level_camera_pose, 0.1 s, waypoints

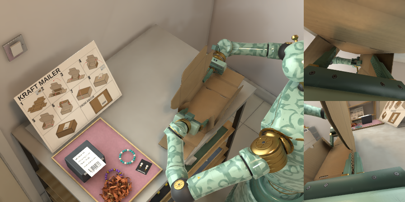R 243 1409 1152, -57 17 -80, -81 1 58, 3. L 197 1435 958, 50 50 71, -82 0 57, 96. Base. Camera 1463, 0 81 59, 100 0 0
R561852538443517420419501558003 L549859489550550571418500557096 B500500500

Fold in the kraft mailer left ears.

R561852538443517420419500558000 L548859488550550571418500557086
